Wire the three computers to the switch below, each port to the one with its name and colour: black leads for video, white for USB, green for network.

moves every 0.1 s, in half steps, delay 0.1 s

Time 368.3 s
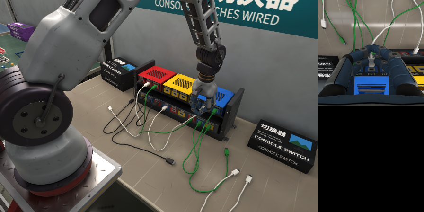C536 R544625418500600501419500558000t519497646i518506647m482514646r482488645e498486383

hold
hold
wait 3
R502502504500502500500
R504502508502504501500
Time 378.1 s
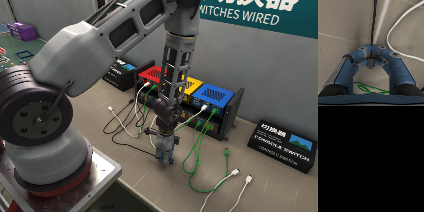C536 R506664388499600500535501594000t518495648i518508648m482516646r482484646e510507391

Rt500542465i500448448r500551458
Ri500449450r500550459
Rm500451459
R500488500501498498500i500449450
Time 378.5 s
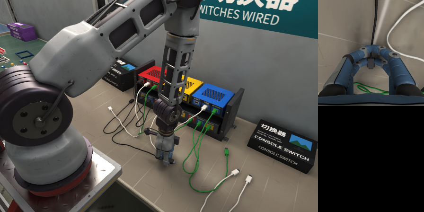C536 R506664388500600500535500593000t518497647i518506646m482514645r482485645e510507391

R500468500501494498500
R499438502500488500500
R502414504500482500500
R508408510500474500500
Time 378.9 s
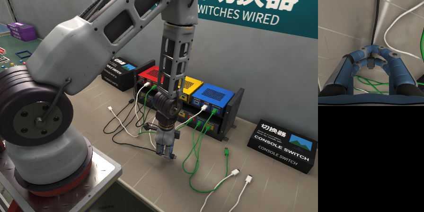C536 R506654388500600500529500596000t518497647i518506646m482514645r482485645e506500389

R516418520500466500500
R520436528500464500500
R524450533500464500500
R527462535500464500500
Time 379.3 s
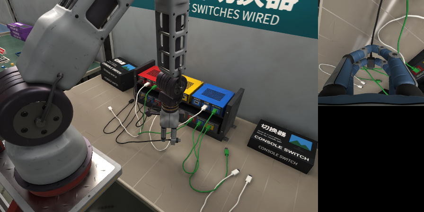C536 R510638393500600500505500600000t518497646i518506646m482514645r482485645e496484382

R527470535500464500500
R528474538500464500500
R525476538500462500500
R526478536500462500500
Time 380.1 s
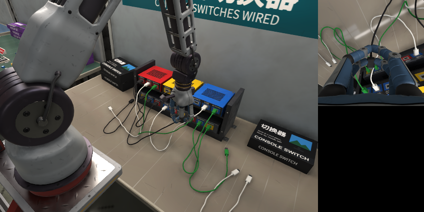C536 R522626409501600501451500587000t518497646i518506646m482514645r482485645e490479381

R528478538503464499500
R526476536503464499500
R527476535500464500500
R530488539500466500500
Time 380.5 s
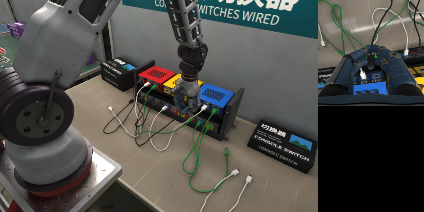C536 R528621417500600502429499570000t518497646i518506646m482514645r482485645e489479382

R530504541501470498500
R526520534501480498500
R516530523500492500500
R510526511
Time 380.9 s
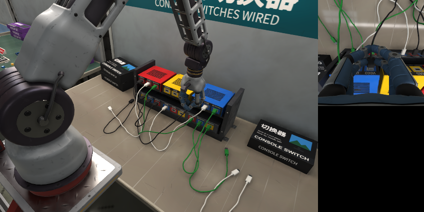C536 R534623424500600502417499556000t518497646i518506646m482514645r482485645e492483386

hold
R500500500
hold
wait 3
R502502504499502502500
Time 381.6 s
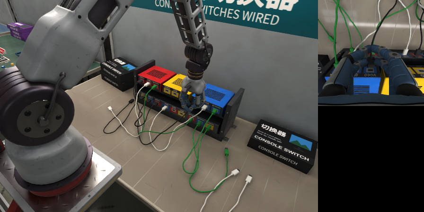C536 R535625425500600502417499556000t518497646i518506646m482514645r482485645e493486388

R506502506496504502500
R504502508
R503500507
R506500506
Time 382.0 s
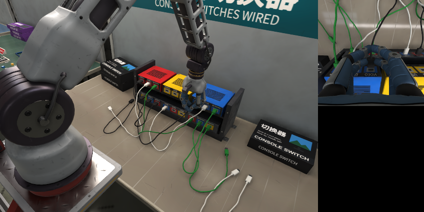C536 R535625426499600500418499557000t518497646i518506646m482514645r482485645e494487389

R506500506
R504500505
R504500505
hold
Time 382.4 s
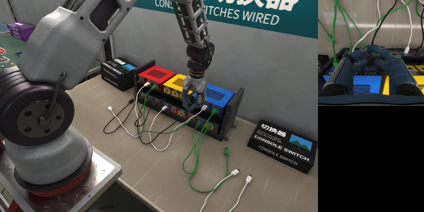C536 R536625427499600500418499557000t518497646i518506646m482514645r482485645e494488389

hold
R504496505
R506494509
R507494512
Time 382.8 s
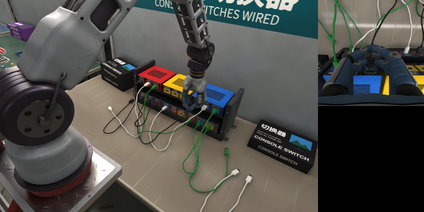C536 R536625428499600500418499557000t518497646i518506646m482514645r482485645e494488389

R508496513
R510498514
R512498515
R510496514
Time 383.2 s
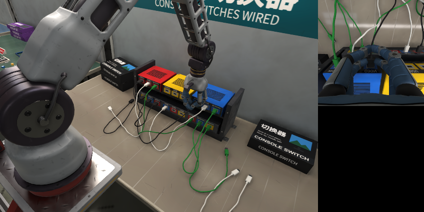C536 R537625429499600500418499557000t518497646i518506646m482514645r482485645e495488390

R510496514
R510496514
hold
hold
R506496506t500535472i500453457m500454465r500547465
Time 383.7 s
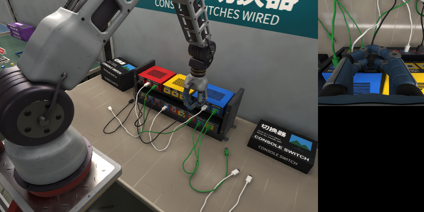C536 R537625429498600499418499557000t518497646i518506646m482514645r482485645e495489390

R500494500t500516488i500473481m500471484r500530484
R500496500t500490498i500504497m500498498r500503498
Rt500481500i500517500m500509501r500493501
Rt500483501i500520502m500509501r500492501
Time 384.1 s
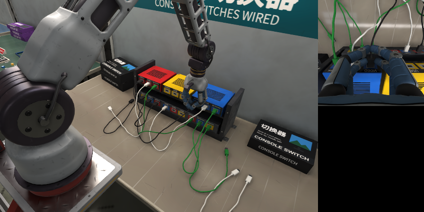C536 R537625429499600500418499557000t518492645i518506644m482516646r482483646e494488390

Ri500515502m500509501r500493501
Ri500506501m500503500r500497500
R498500499
Rm500499500r500501500
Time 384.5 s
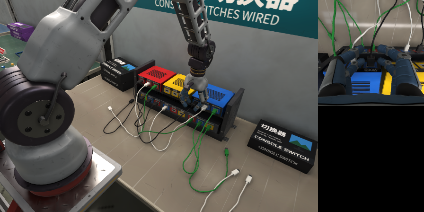C536 R537625429499600500418499557030t518477646i518523646m482524646r482476646e494488389

Ri500499500
R498498499
R494486491
R485470483
R465456477500498500500
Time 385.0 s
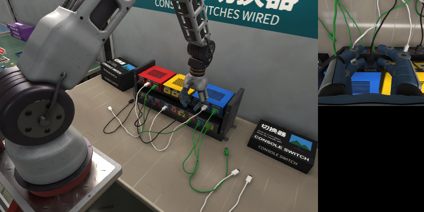C536 R537624429499600500418499557030t518477646i518523646m482523646r482477646e494487389

R446456481500494500500
R427476505500486500500
R414502532499480502500
R407514544499478502500
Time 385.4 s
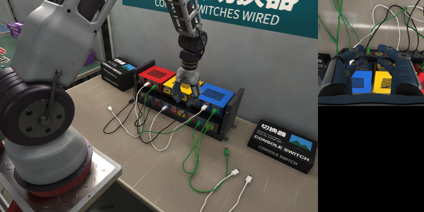C536 R525615426500600501415499553030t518477646i518523646m482523646r482477646e485478385

R405516546500478500500
R405514546500478500500
R407514547500478500500
R408516545502480501500
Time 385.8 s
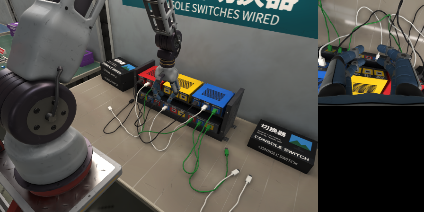C536 R505619436500600500407500538030t518477646i518523646m482523646r482477646e475478393

R408516545502480501500
R407514544500478500500
R405514546500478500500
R407514547500478500500
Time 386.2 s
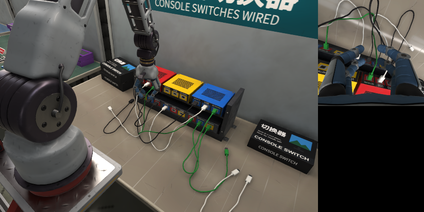C536 R485622445500600500402500522030t518477646i518523646m482523646r482477646e464479400

R408514545502478501500
R408516545502478501500
R408516545500478500500
R405514546500478500500
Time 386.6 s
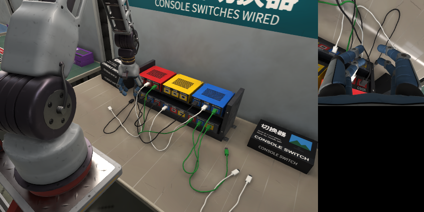C536 R464625456500600500400500506030t518477646i518523646m482523646r482477646e452482408

R407516544499480502500
R412530543501480503500
R423548538502482501500
R444570528502488501500
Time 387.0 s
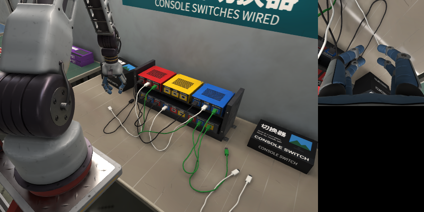C536 R444630465500600500401500490030t518477646i518523646m482523646r482477646e440488415

R467588517500492500500
R488596507
R494588501
R500568500
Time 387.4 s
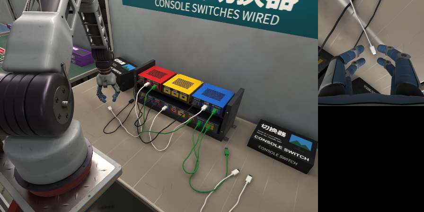C536 R436647470500600499401500483030t518477646i518523646m482523646r482477646e435502425

R501546498
R501522498
R500506500
hold
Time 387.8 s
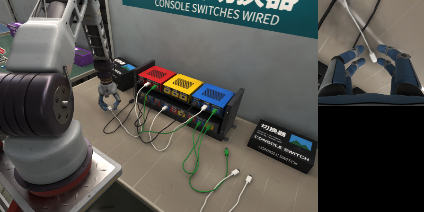C536 R436658470500600500401500483030t518477646i518523646m482523646r482477646e435510430

hold
hold
R500502500500492500500
R500502500500484500500t500508497i500488496m500487496r500513496
R499504502500476500500t500501500i500499500m500499500r500501500
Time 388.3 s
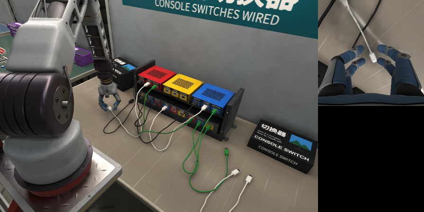C536 R436659470500600500402500479029t518477646i518522646m482523646r482477646e435510430

R499508502500472500500t500505499i500493498m500493498r500507498
R499512502500474500500t500515495i500479492m500480492r500521492
R500514500500480500500t500498501i500503501m500503501r500497501
R500520500i500510504
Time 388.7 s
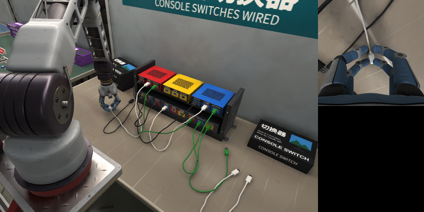C536 R436660470500600500408500461002t518489643i518507641m482508641r482493642e435512430

R500524500i500514505m500513505
R498518499r500494502
hold
hold
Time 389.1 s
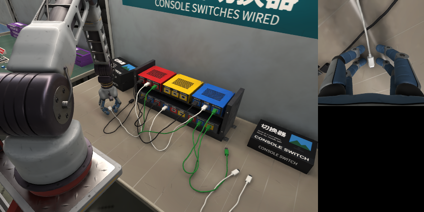C536 R435664470500600500409500459025t518479646i518520646m482520646r482480646e435515432

R500502500500498500500i500502500
Rr500499500
R500502500500500500500m500502500
Rr500498500
Rm500502501
Rt500501501i500500501m500500501r500500501
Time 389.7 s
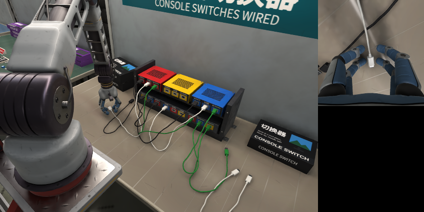C536 R435664470500600500409500458026t518479646i518521646m482521646r482479646e435515432

Rt500504500i500496500m500496500r500504500
R501504498t500505500m500495500
Rt500506500i500495500m500495500r500505500
Rt500505500i500496500m500495500r500505500
Rt500505500i500496500m500495500r500505500
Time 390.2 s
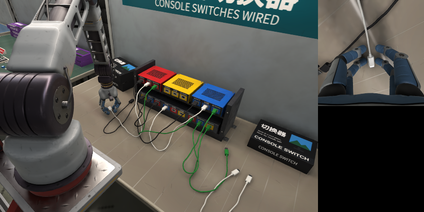C536 R436664470500600500409500458019t518483647i518518646m482517646r482483646e435515432

Rt500506500i500495500m500498500r500502500
Rt500505500m500500499r500500499
Rt500506500i500495500
Rt500506500i500495500
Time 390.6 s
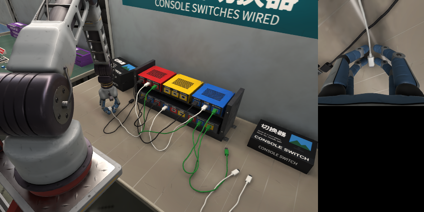C536 R436664470500600500409500458008t518489647i518512647m482516647r482484647e435515432

Rt500506499i500495500m500501500r500499500
Rt500506500i500495500
R498506499t500507499i500494499
Ri500493499
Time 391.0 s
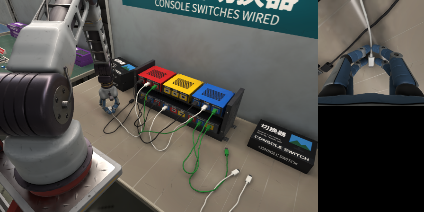C536 R436664470501600500409500458001t518492648i518509647m482517646r482483646e435515432

Rt500511495i500486494m500489497r500511497
Rt500527483i500464476m500467482r500533482
Rt500540470i500450455m500452464r500548464
Rt500543465i500446447m500450457r500550457
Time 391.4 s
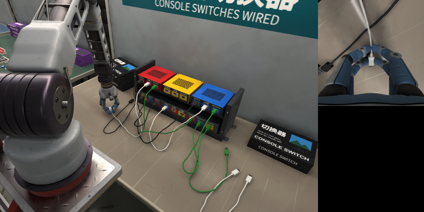C536 R436664470501600500409500458000t518493648i518509648m482514646r482487645e435515432

Rt500540467i500450451r500549459
Rm500450458r500548459
hold
hold
